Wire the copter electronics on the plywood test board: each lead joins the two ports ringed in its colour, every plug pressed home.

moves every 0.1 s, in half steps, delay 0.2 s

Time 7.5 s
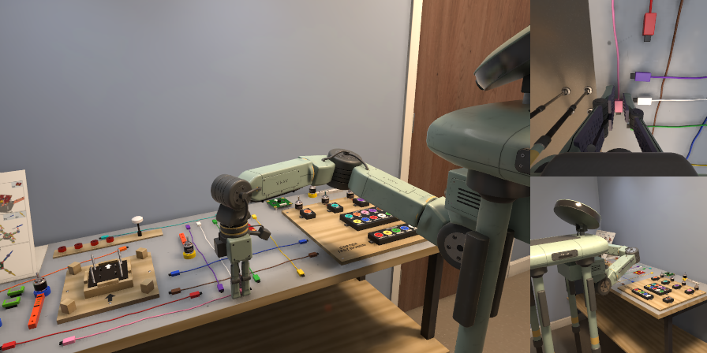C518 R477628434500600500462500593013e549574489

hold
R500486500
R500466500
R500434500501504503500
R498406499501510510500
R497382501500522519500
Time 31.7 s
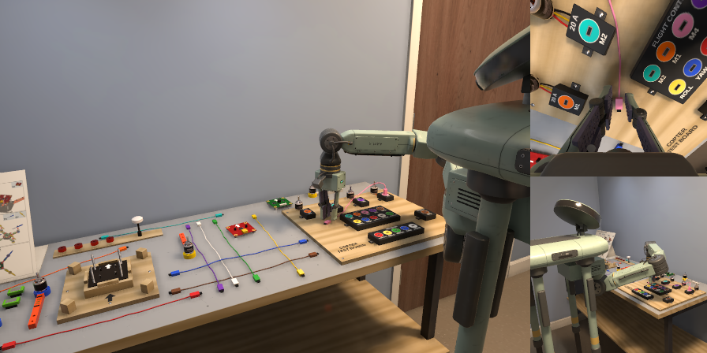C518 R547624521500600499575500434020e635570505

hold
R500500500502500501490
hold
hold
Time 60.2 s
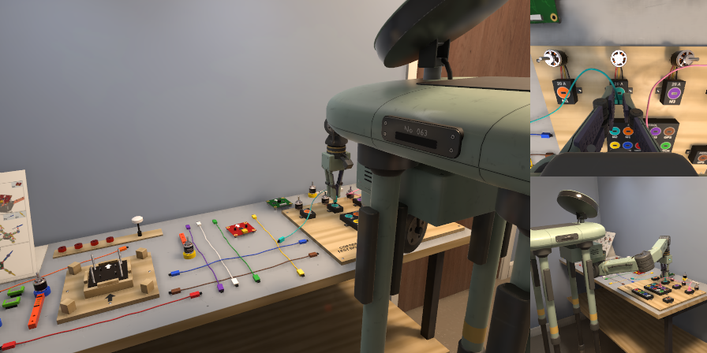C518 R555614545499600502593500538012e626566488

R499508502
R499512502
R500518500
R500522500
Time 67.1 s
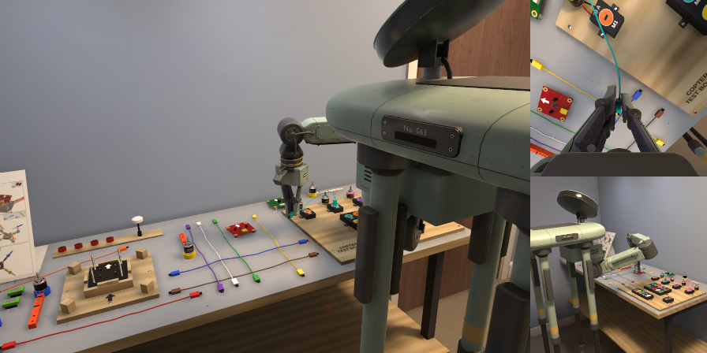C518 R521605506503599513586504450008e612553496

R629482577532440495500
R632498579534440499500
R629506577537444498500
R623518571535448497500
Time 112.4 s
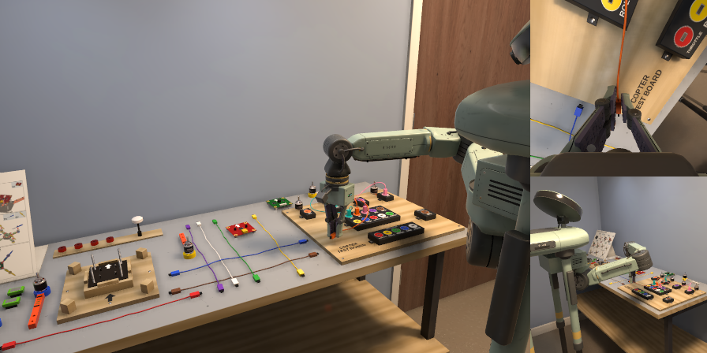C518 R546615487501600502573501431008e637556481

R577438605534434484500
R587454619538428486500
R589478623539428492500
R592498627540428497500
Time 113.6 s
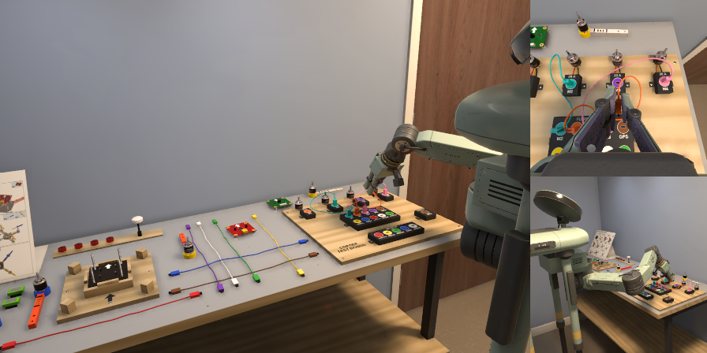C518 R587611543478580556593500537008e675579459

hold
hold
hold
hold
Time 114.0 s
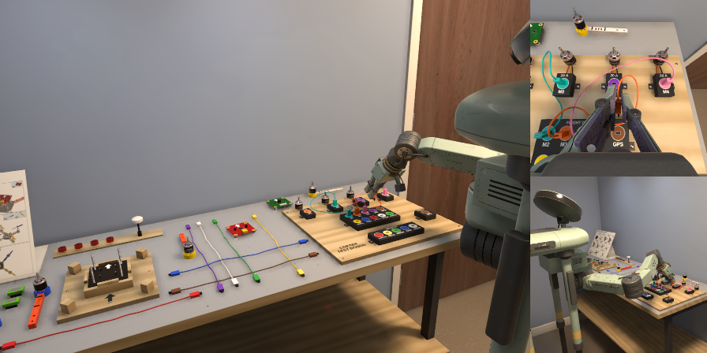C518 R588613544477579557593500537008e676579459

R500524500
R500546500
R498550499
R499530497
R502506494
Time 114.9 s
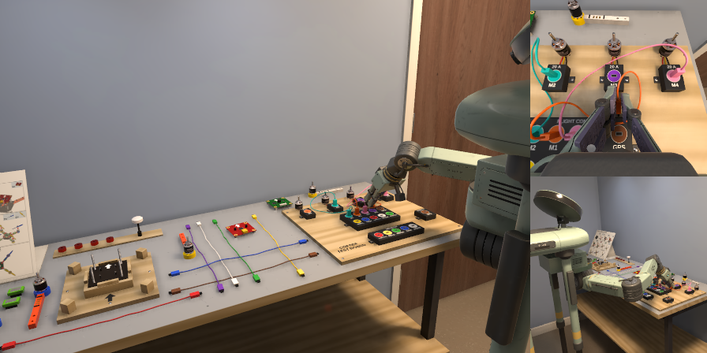C518 R588620542477579557593500537008e677582458

R504498493449500479500e441448557
R499502497435500475500e411448578
R498506499432500472500
R498504499443498477500
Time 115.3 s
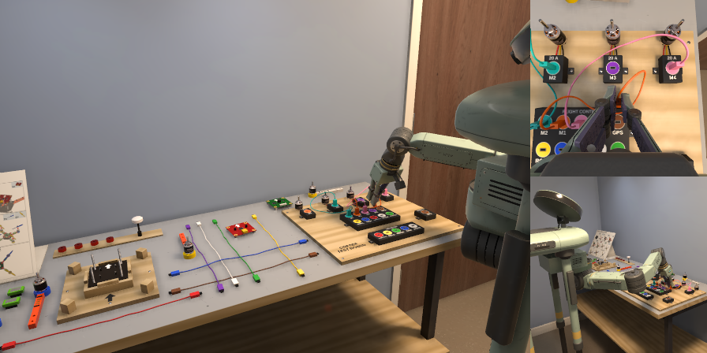C518 R589619541488595529593500537008e667573467

R498502499464500486500
R501502498483500494500
R500498500495500497497
R502488501
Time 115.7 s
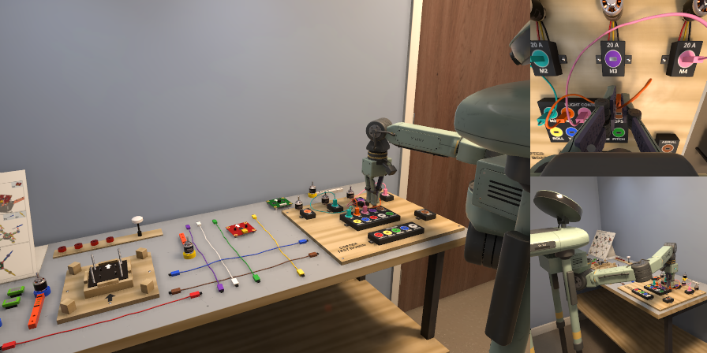C518 R589619541499600500593501537008e652569477

R501474503
R501454503
R497436501
R493418500500506500500
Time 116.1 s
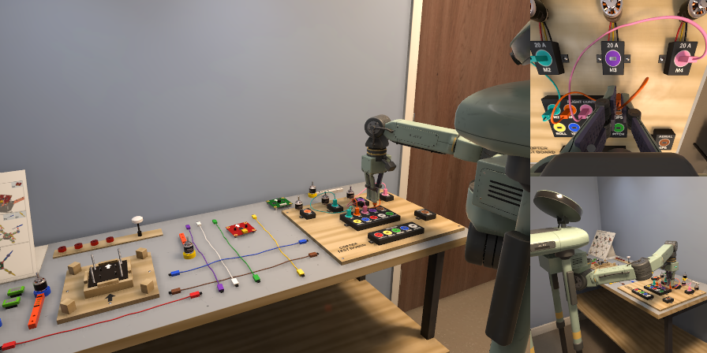C518 R589614541500600500593500537007e651567477

R479412499500518500500
R441438495500548500500
R401468490500576500500
R379488488498594499500
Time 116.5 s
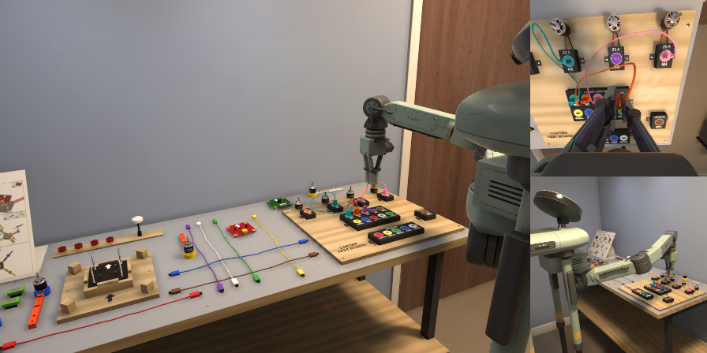C518 R584598541499600500597501522007e645558478

R376494486500600500500
R374500485500604500500
R373504486500604500500
R377508487500602500500
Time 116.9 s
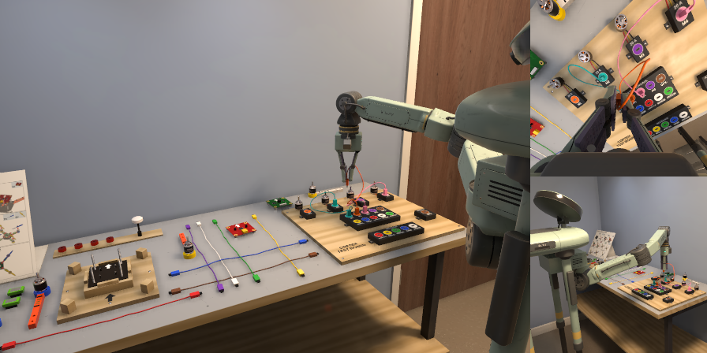C518 R558596538500600500589500454007e627554483

R380514486502598501500
R416532490502570501500
R451550494502542501500
R484554499
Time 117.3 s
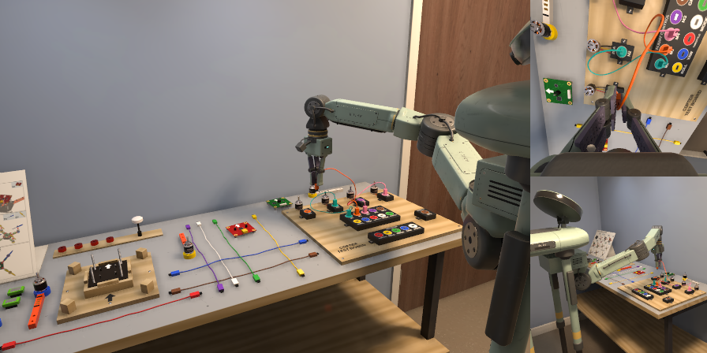C518 R535600535500600500544500410007e609553485

R496546499500504500500
R502528501
hold
R500502500
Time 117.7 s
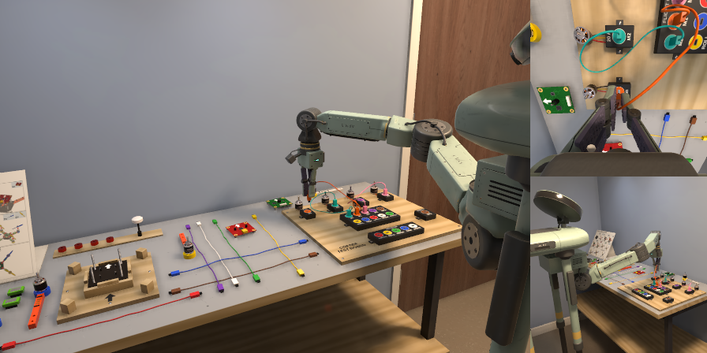C518 R533609535500600500537500407007e608557486

R500502500
hold
hold
hold
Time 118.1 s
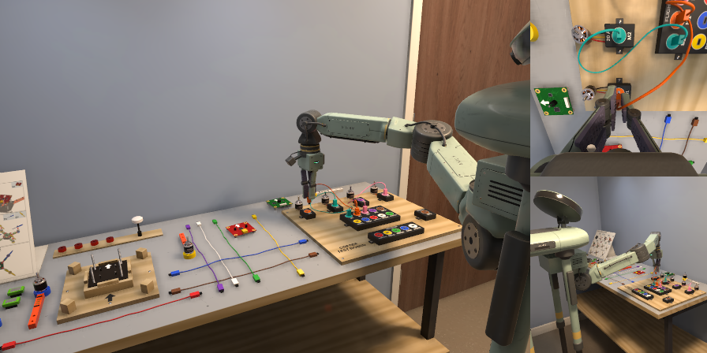C518 R533610535500600500537500407007e608557487

R493510496501500503500
R486522493499500504500
R489526495498500503500
R497520498
R500514500
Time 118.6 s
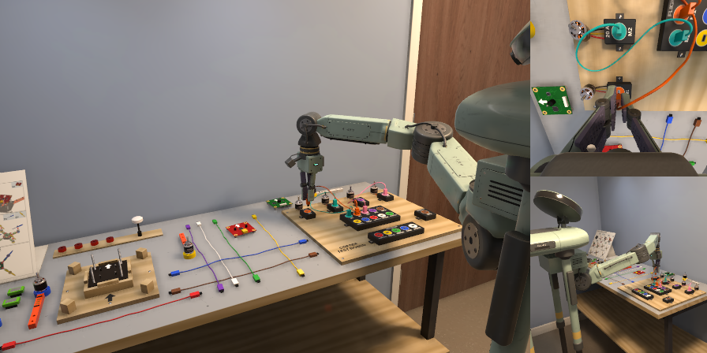C518 R531612534498600500537500407007e609559487

R502508501
R502508501
R504508501
R503512499
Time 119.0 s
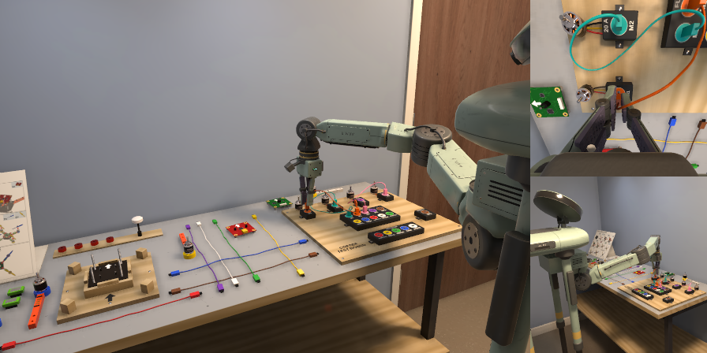C518 R531615534498600499537500407007e609560487

R500516500
R500520500
R500524500
R500524500
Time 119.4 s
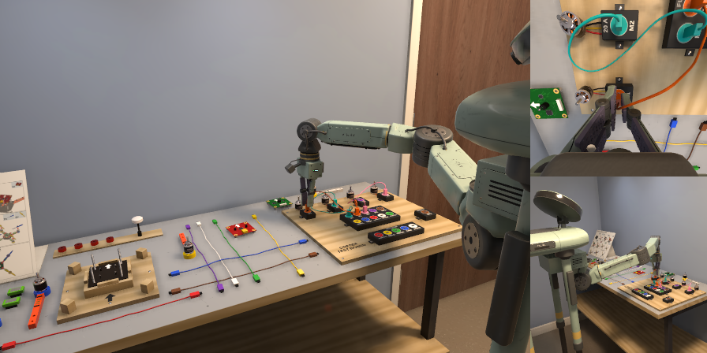C518 R531616534498600500537500407007e610561488

hold
hold
R500518500
R500522500
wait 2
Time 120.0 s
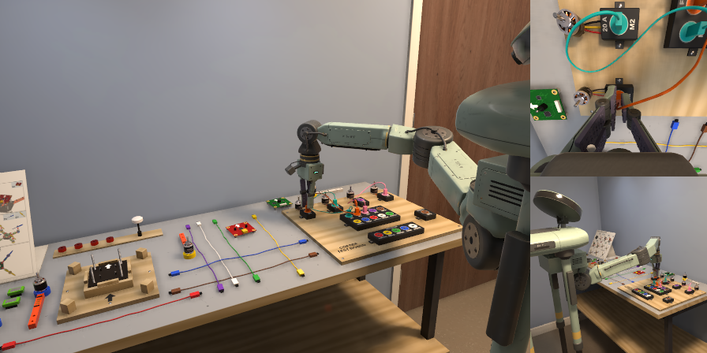C518 R531617534497600500537501407007e610561488

hold
R500512500
R500502500
R500500500
R500498500
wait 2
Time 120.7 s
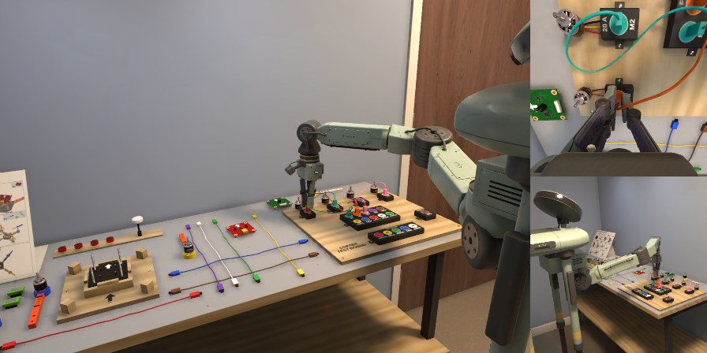C518 R531617534498600499537500407007e610561488

R500498500500500500508
hold
hold
hold
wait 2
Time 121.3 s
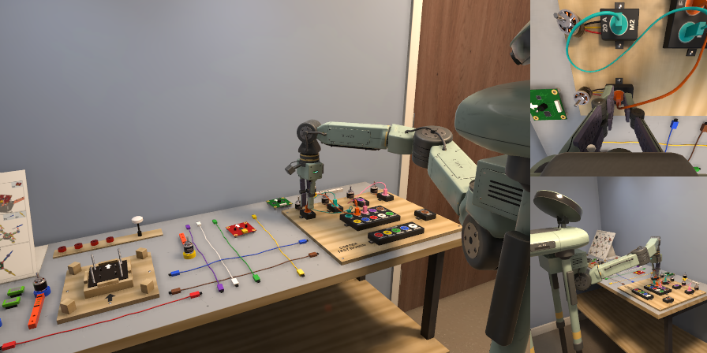C518 R531617534498600499537500407015e610561488

R500482500500500500504
R500462500
R497432493500498500500
R492414483500492500500
R475424455500474500500
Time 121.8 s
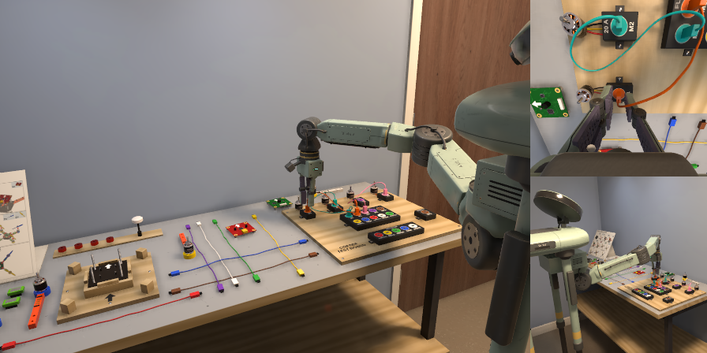C518 R531612534498600499537500407019e609558487

R455448426500456500500
R439476396501440498500
R431490379501432498500
R428496369501426498500
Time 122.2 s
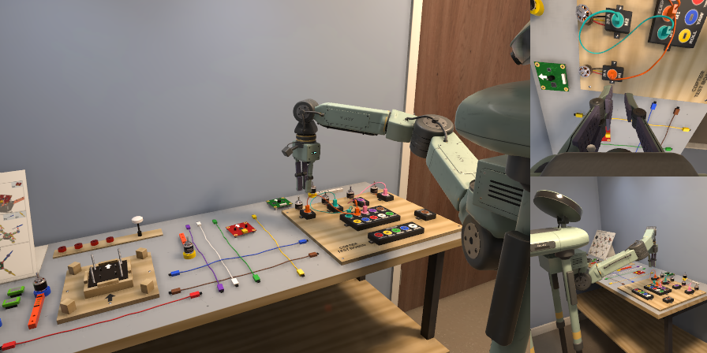C518 R525598523498600499557501418019e606552485

R427498371500426500500
R428504372498428499500
R433514380498432499500
R436532386500434500500
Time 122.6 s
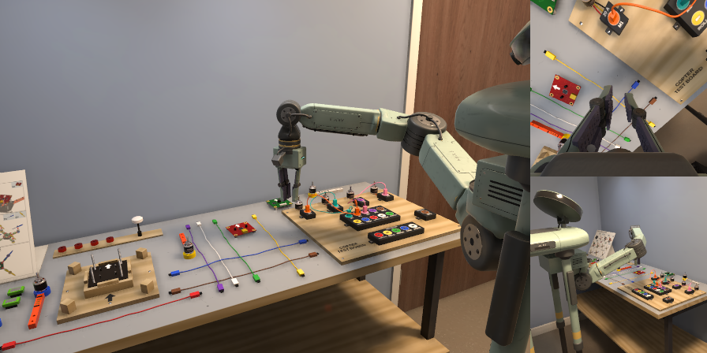C518 R510597497499600500590501457019e597551484

R441548397500440500500
R445558405500446500500
R445564405499446502500
R449562410499450502500
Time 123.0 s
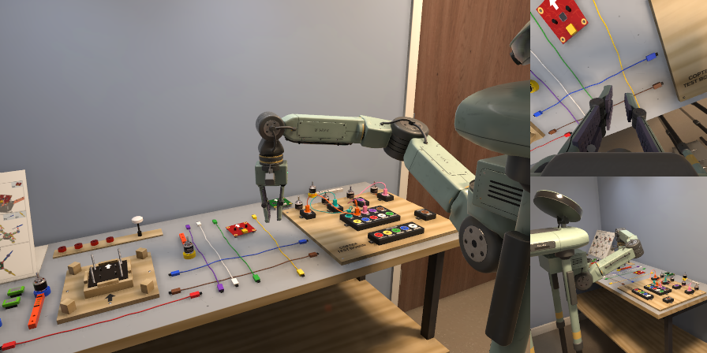C518 R498604474500600500600500501019e585556483

R454556417500454500500
R467542440500466500500
R479526462500478500500
R489512483499490502500
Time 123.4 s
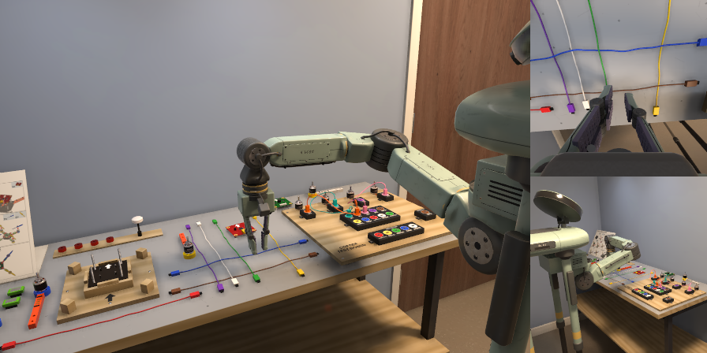C518 R487616456500600500594500535019e573562481

R494506491499494502500
R496504495
hold
hold
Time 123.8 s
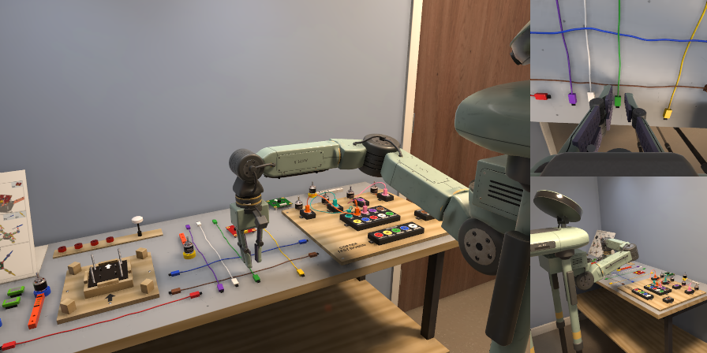C518 R485619452500600500590500543019e571563481

R500500500
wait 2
R505518492500506500500
R510534485500510500500e505502503
R510540485500508500500e501508503
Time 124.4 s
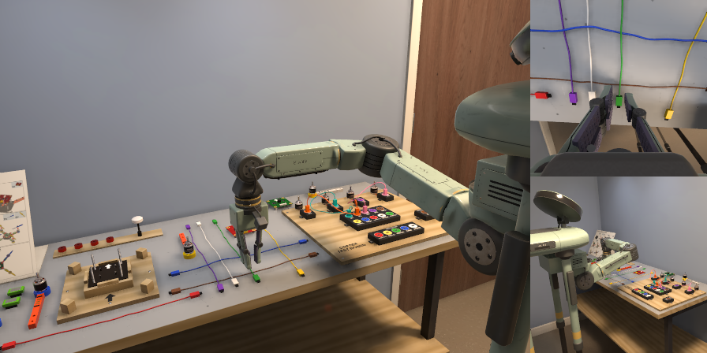C518 R485620452500600500591500541019e571564481

R505532492500504500500
R502522497
R500512500
R500506500
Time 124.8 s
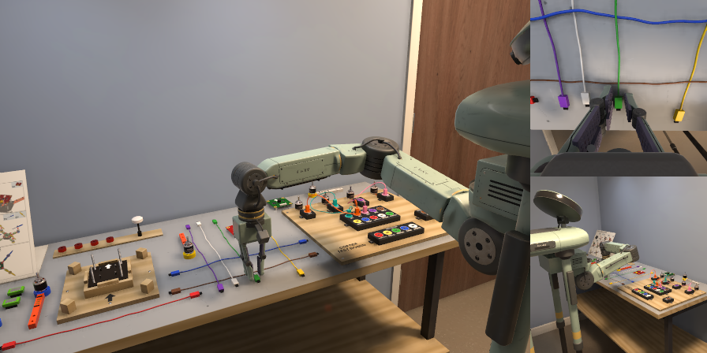C518 R487627450500600500593500538019e571566481

hold
hold
R500500500500500500491
hold
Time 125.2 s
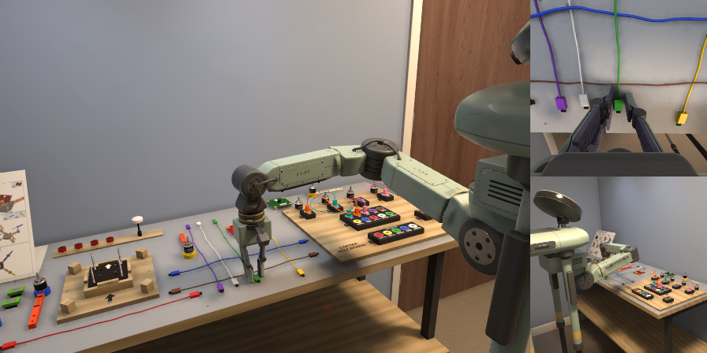C518 R487628450500600500593500538019e571566482

hold
hold
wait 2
R500486500
R500466500
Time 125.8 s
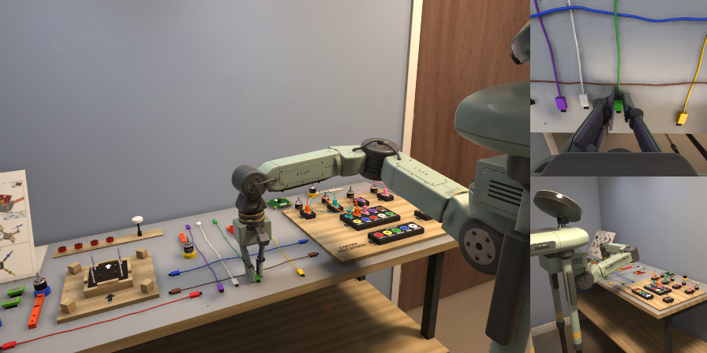C518 R487628450500600500593500538013e571566482

R498434503502502504500
R495410511505502508500
R490386522507506514500
R485374531509508523500
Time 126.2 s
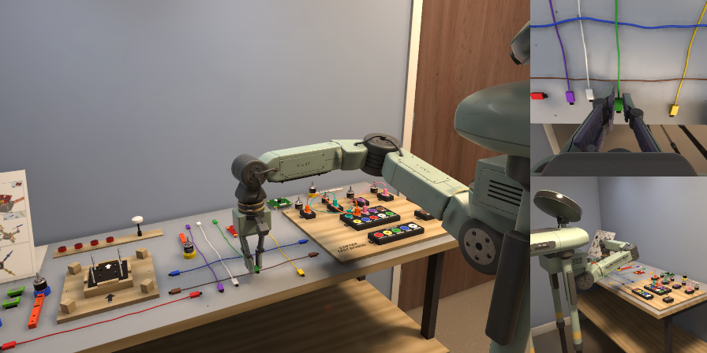C518 R486616451497600501593502537013e573560481

R480366537512510529500e528462497
R481366540514510530500e525472498
R478362545513512532500e525466495
R479368546514512530500e515478495
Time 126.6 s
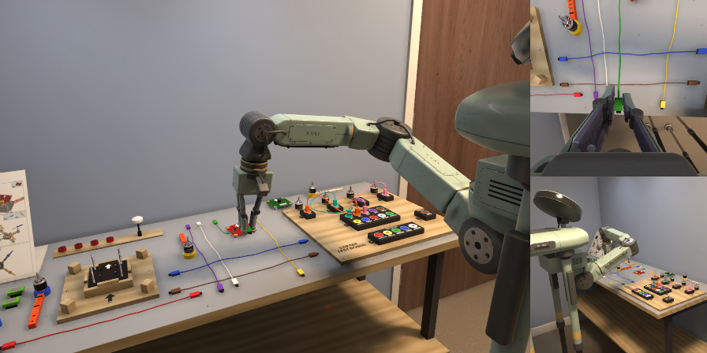C518 R483589458479597510593517532013e579551480

R479368553514514530500e512480493
R481372559514514530500e511476490
R480370563514514530500e499480490
R482370565515516529500e496478488
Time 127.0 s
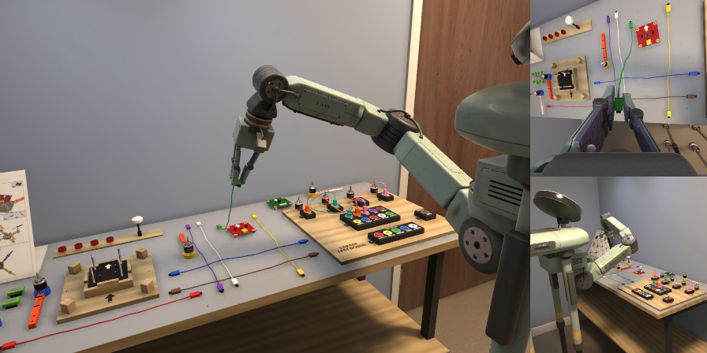C518 R479562468460589521590534525013e581546478

R483374563514516530500e494478487
R492380557512516529500e496482488
R524406537505518525500e516488498
R558432517500524522500e548488507
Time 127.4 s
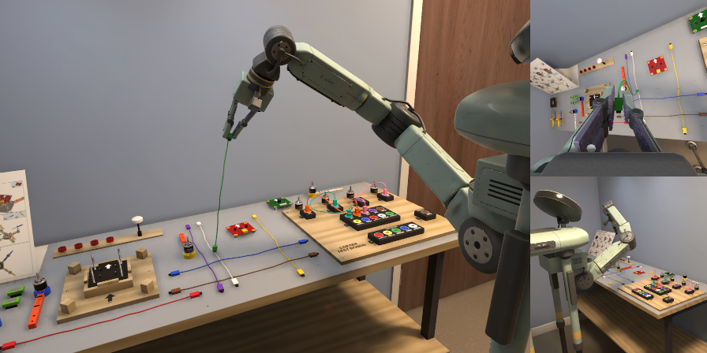C518 R476535481446577533584551519013e580542475

R596458491495528518500e576494516
R621478472489530517500e588500519
R636490464486532515500e600498515
R638494464485530512500e603496507
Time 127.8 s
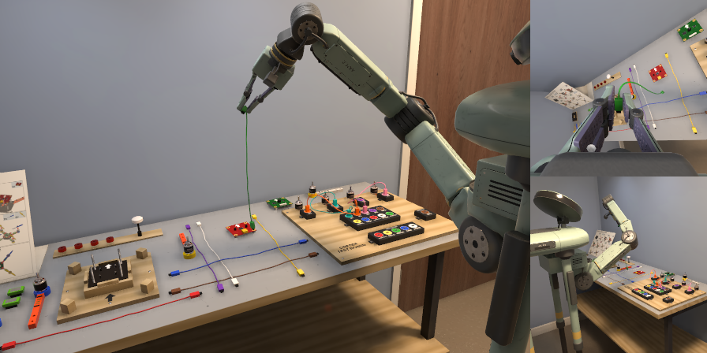C518 R494525480442570541578563502013e594540478

R639502462487528508500
R634514463491522503500
R634532463494516494500e611500487
R631548468497510486500e631492468
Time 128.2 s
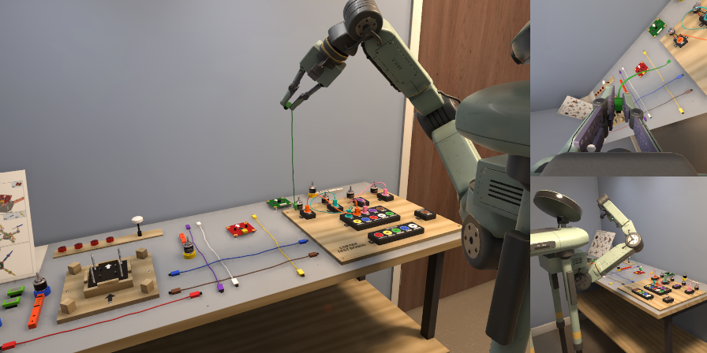C518 R522525473445569547571568483013e614541479

R620560488498508482500e624504467
R601568513499506480500e609518468
R580578550498506477500e593528475
R566584579498506475500e573536483
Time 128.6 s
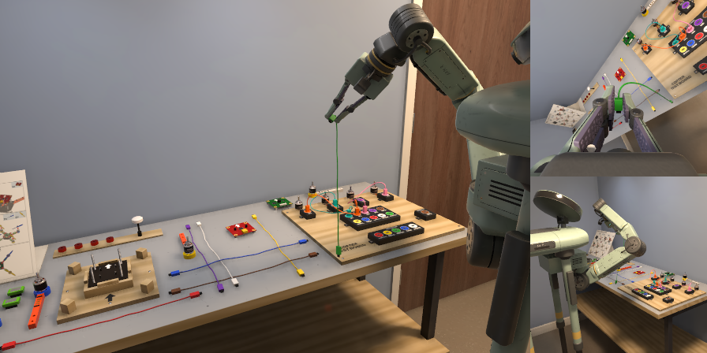C518 R546536470455574550576561478013e639542473

R556586594498504475500e566530479
R552588600499504476500e560530477
R551590598504500476500e548542488
R551594598504494476500e539558499
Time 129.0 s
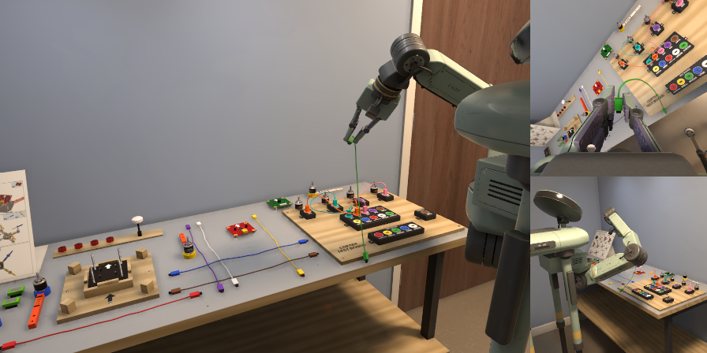C518 R558553488470581551585547475013e654549469

R548596595504488476500
R546598594504484476500
R544598593506482476500
R548600595506480476500
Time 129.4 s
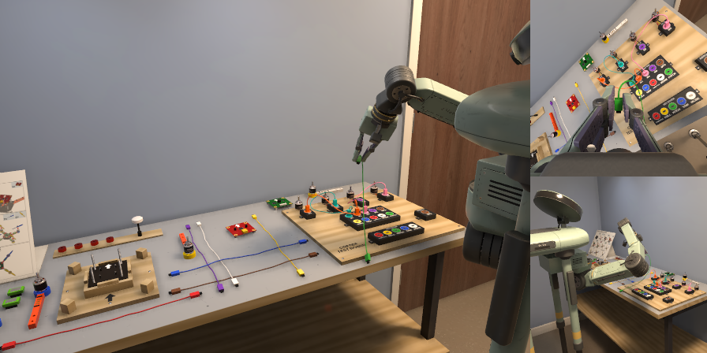C518 R568573508480584551593533482013e661561469

R548594595508474477500
R549590597511464476500
R550580595515454477500
R551574590520446477500
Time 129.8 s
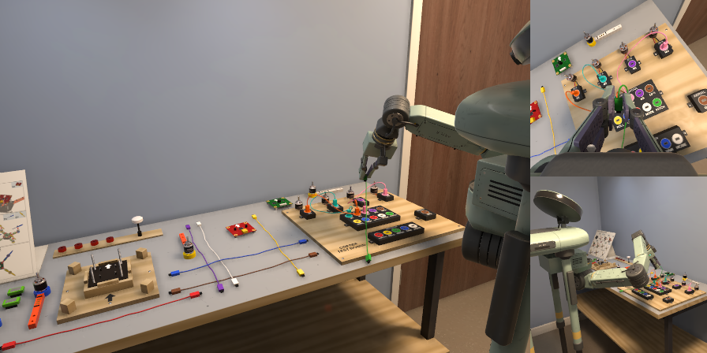C518 R578593528485584552599517502013e667574467

R541570572519452481500
R529568550518464488500
R515556529510480495500
R505540510506492499500e504538493
